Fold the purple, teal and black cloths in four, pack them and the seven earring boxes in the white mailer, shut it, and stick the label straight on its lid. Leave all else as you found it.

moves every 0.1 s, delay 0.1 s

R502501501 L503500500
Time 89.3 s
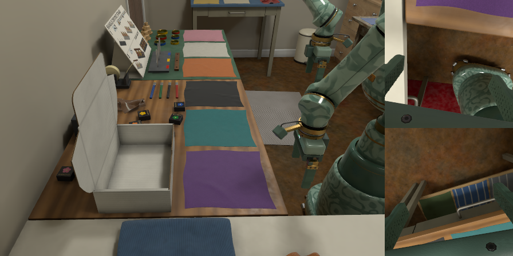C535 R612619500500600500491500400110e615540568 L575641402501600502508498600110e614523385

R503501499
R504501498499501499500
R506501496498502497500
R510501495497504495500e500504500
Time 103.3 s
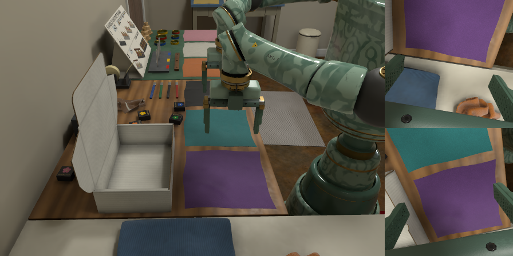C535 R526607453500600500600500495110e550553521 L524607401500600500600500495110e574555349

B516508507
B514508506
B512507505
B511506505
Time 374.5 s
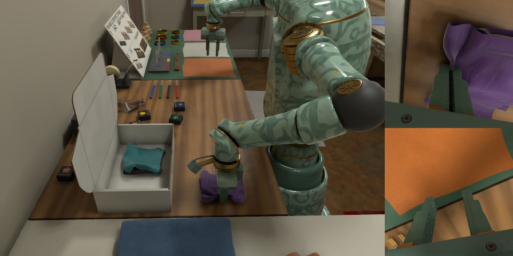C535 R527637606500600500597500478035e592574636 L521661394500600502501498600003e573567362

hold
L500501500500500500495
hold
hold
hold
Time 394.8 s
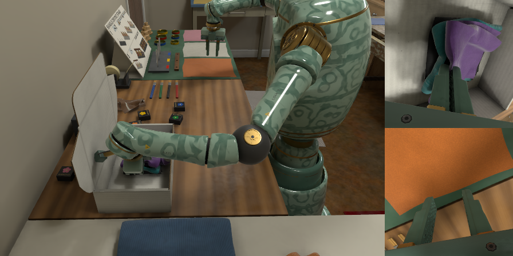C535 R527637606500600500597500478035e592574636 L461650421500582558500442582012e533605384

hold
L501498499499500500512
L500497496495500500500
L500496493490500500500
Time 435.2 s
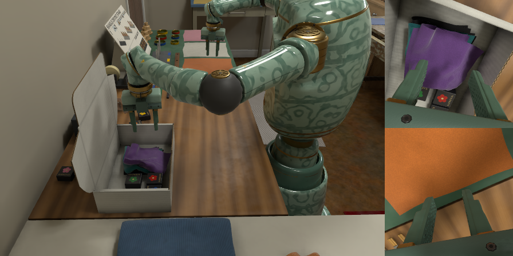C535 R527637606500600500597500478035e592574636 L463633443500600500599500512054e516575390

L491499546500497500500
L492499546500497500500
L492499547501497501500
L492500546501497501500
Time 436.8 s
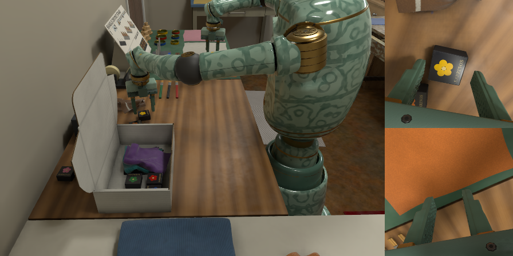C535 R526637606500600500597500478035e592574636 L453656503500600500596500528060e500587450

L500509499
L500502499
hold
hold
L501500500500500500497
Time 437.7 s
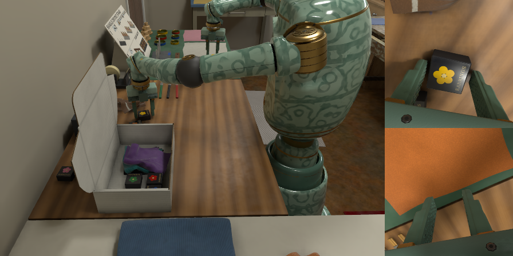C535 R527637606500600500597500478035e592574636 L453659503500600500596500528053e501589451

L500500500500500500497
hold
L501499500500500500497
L501499500
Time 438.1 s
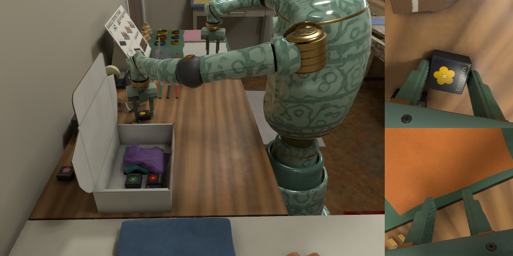C535 R527637606500600500597500478035e592574636 L453660503500600500596500528047e501589451

L500499500500500500497
hold
L501500500500500500497
hold
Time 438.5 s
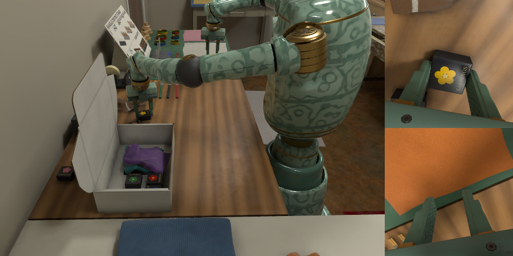C535 R527637606500600500597500478035e592574636 L453659503500600500596500528045e501589451

hold
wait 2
L500488499e497490495
L500475499
L500464499
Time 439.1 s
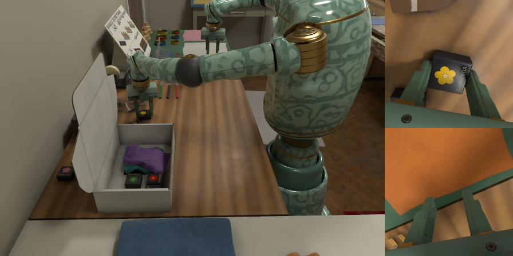C535 R527637606500600500597500478035e592574636 L453658503500600500596500528044e500588450

L501457498500501500500
L502454492500503500500
L504458483500503500500
L508471470500503499500
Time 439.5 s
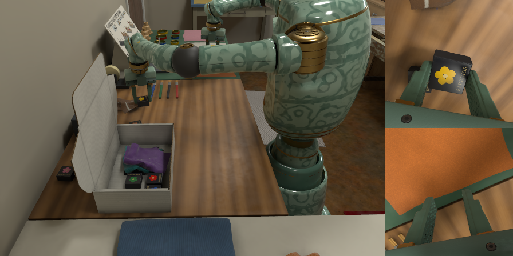C535 R527637606500600500597500478035e592574636 L453640501499600500597501526044e498578444

L512484459500503499500
L510493453500503499500
L505498452500503499500
L502500453500503499500
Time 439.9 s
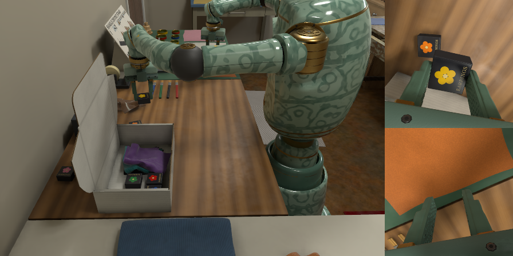C535 R527637606500600500597500478035e592574636 L457631485499600500598501521044e499574426

L501500453500503500500e512498463
L501500452500503500500
L500500452500503500500
L500500452500503499500
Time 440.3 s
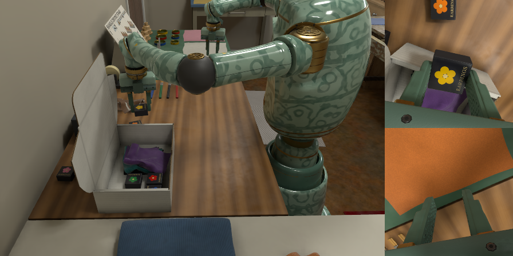C535 R527637606500600500597500478035e592574636 L457631464499600501599501517044e504573409

L501500453499503499500
L501500452499503500500
L500500453500503500500
L500499454500503500500
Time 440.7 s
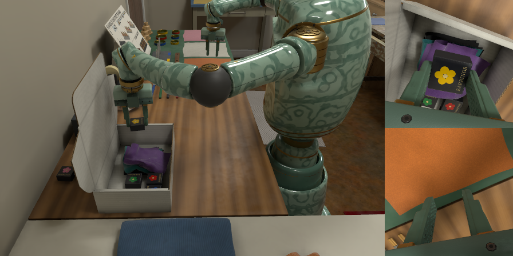C535 R527637606500600500597500478035e592574636 L457632443500600500599500512044e512574396

L500500453500503500500
L500500453500503500500
L501499453499503500500
L501500452499503500500
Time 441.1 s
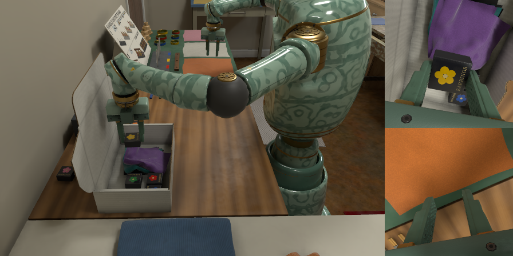C535 R527637606500600500597500478035e592574636 L456632422500600501600500507044e519575386

L500503454500503500500
L500512459500503500500
L500523466500503500500
L500535480
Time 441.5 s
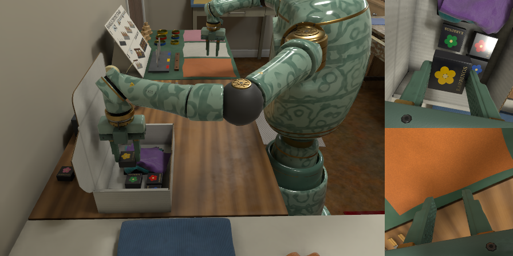C535 R527637606500600500597500478035e592574636 L456634403500600501600500502044e525576381

L501542493
L501539500e497510504
L500531500
L500523500
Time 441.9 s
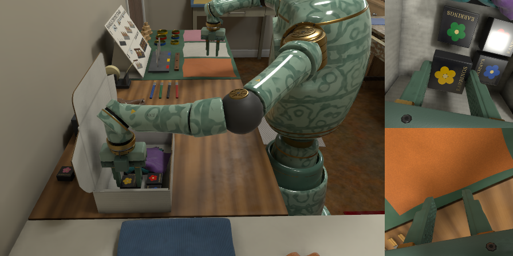C535 R527637606500600500597500478035e592574636 L456651397500600501600500501044e525581381

L501517500
L500508501
hold
hold
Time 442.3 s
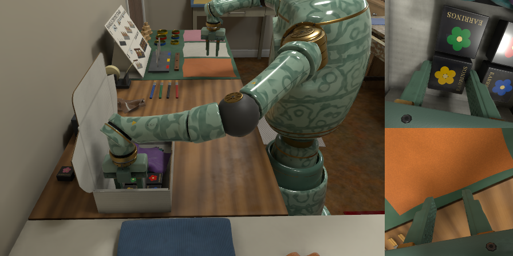C535 R527637606500600500597500478035e592574636 L456659397500600501600500501044e524584383

hold
L501499500499501500507
hold
L500499499500500500500
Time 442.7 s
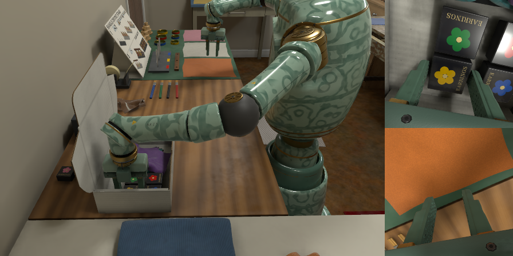C535 R527637606500600500597500478035e592574636 L456658397500600500600500500051e524584383

hold
L500500500
hold
hold
L501488500
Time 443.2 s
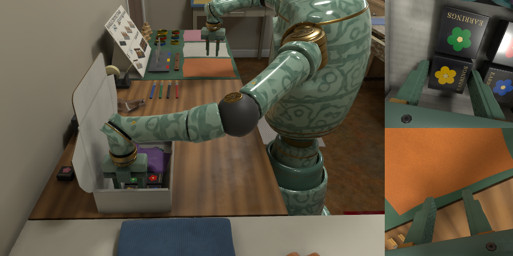C535 R527637606500600500597500478035e592574636 L456659397500600500600500500051e524584383

L501475500
L500464500
L500459501500499500500
L501460504500493501500
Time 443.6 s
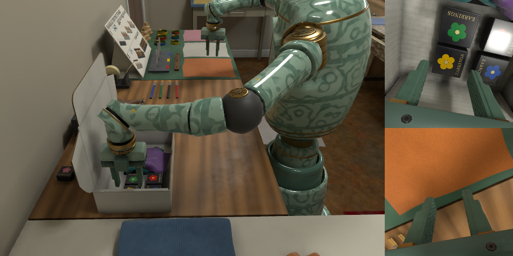C535 R527637606500600500597500478035e592574636 L456649397500600500600500500051e526581381

L500465510501487501500
L500476519501484501500
L500486528501482501503
L501494532501482501500
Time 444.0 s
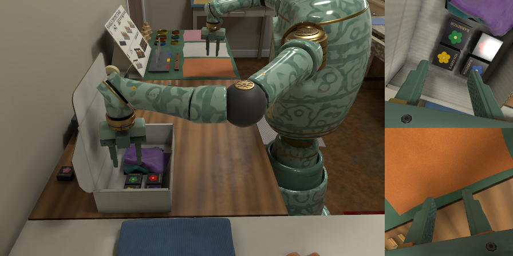C535 R527637606500600500597500478035e592574636 L456634404498600501598502520051e526576380

L501498533502481501500
L500500533502481502500
L500500533501481502500e491496508
L500499533501482502500e490495509
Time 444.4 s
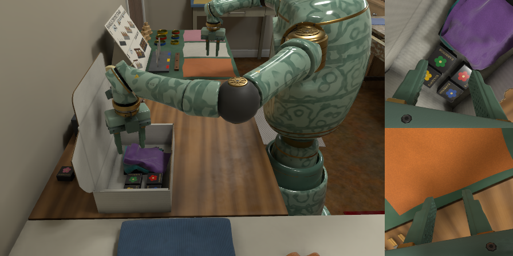C535 R527637606500600500597500478035e592574636 L456633416495600502590503544054e523575382

L501499532501482501500
L501500533502481501500
L500500533502481502500
L501499533501481502500
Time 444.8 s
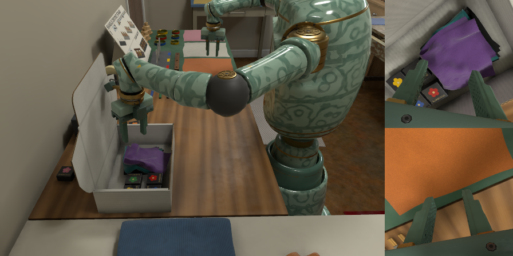C535 R527637606500600500597500478035e592574636 L457633433492600502571504571054e519574387

L501499533501481502503
L500499533501481502500
L500500533501481502500
L501499533502482502500
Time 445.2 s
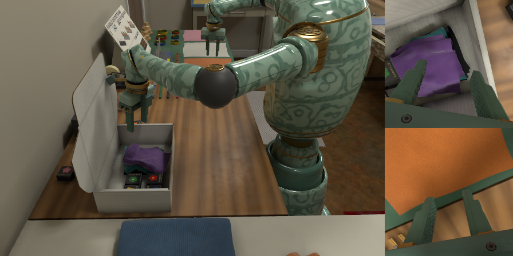C535 R527637606500600500597500478035e592574636 L457633447489599500547505588057e513573394

L501499532502482501500
L500500532501481501500
L498500533501481502500
L492499533501482502500
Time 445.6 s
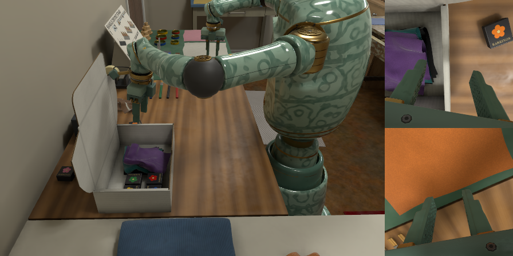C535 R527637606500600500597500478035e592574636 L457633462487599499520504598057e507572403

L486499533501481502503
L482503532502481502500
L481507531502482503500
L487516525501482503500
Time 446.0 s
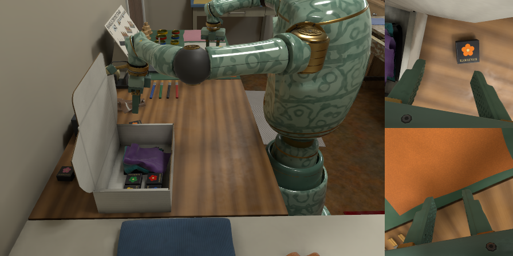C535 R527637606500600500597500478035e592574636 L450634477486599497491502600060e501571418

L493524518501482502500e495508525
L497532510501485502500
L499536504501489502500
L501535501501494501500
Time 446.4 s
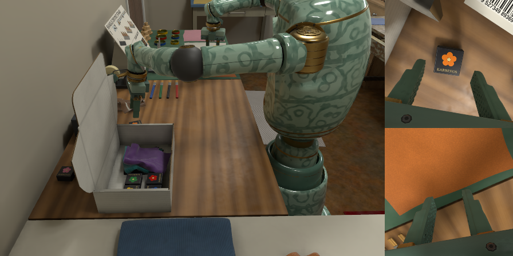C535 R527637606500600500597500478035e592574636 L447646484484599494467501595060e498575430

L501531499
L501524499
L500516500
L500507500
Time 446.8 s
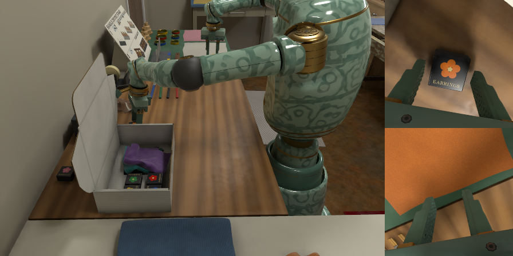C535 R527637606500600500597500478035e592574636 L447658484484599494464500593060e499583432

L501502500
hold
hold
L500499499500500500497
L500499500500500500496
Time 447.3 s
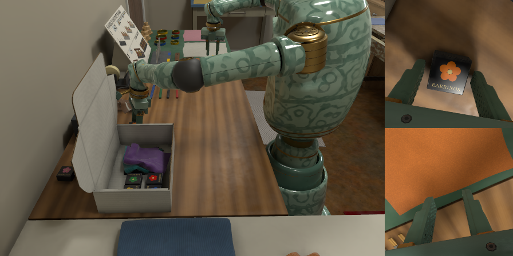C535 R527637606500600500597500478035e592574636 L447659484484599494464500593060e499584433

L501499500500500500497
L501500500
L500500499500500500497
hold
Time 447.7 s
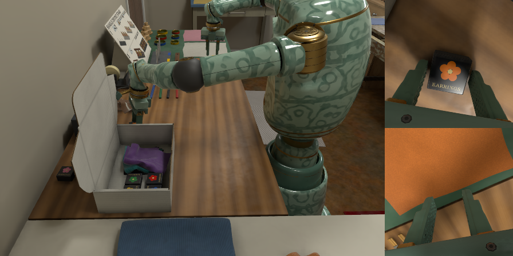C535 R527637606500600500597500478035e592574636 L447659484484599494464500593054e499584433

L501499500500500500497
hold
L500499500500500500497
hold
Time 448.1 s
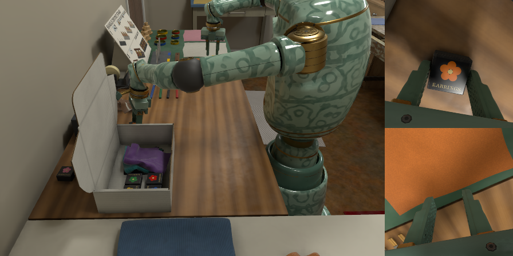C535 R527637606500600500597500478035e592574636 L447659484484599494464500593048e499584433

L500500500500500500497
hold
hold
hold
L501488500
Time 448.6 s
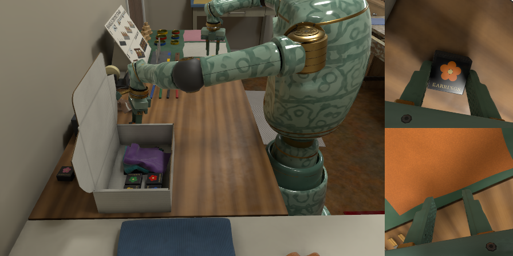C535 R527637606500600500597500478035e592574636 L447659484484599494464500593044e499584433

L501476500
L500464500
L500457499
L501455495500501500500
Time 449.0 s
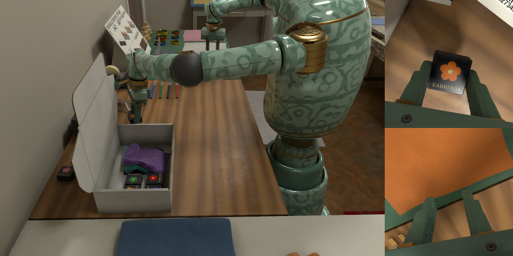C535 R527637606500600500597500478035e592574636 L447647484484598494464500593044e499579431

L504457489500503500500e502473484
L512470475500504500500
L519483462500505499500
L520493455500505499500
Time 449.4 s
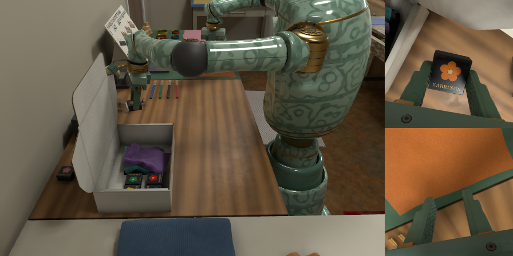C535 R527637606500600500597500478035e592574636 L451632476483598495469499595044e500568422

L516498453500505499500
L509500452500505499500
L503501452500505499500
L501501453499505500500
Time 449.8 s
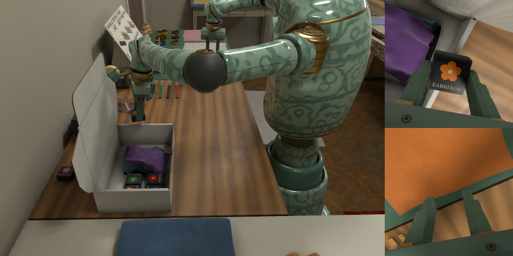C535 R527637606500600500597500478035e592574636 L456631455483599497476499597044e508568402

L501500454499505500500
L500500454500505500500
L500500453500505500500
L500500453500505500500
